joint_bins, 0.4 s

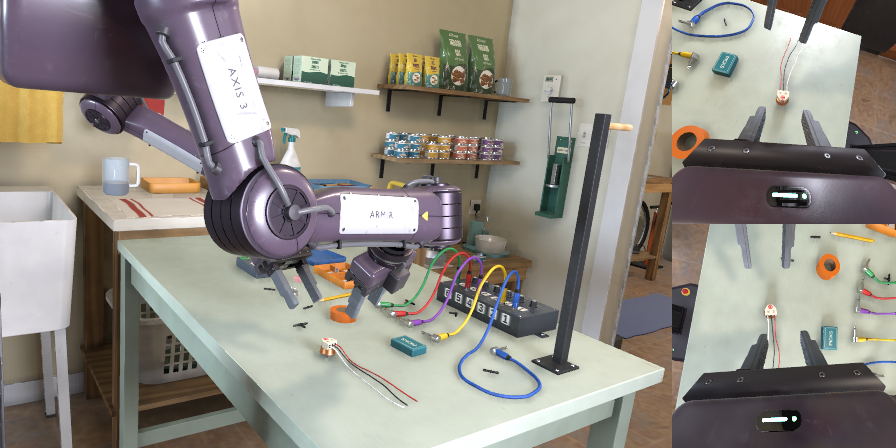R joints 16 7 -13 75 -74 -50 -22, 479 -28 120, 8 50 -86, 94 24 23, 46. L joints 18 46 -52 88 -39 1 24, 434 101 91, 21 -69 -69, -95 -30 1, 52. Torso joints 916. Base. Camera -64 -783 448, 52 83 -20, 85 -51 8

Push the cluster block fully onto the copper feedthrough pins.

done
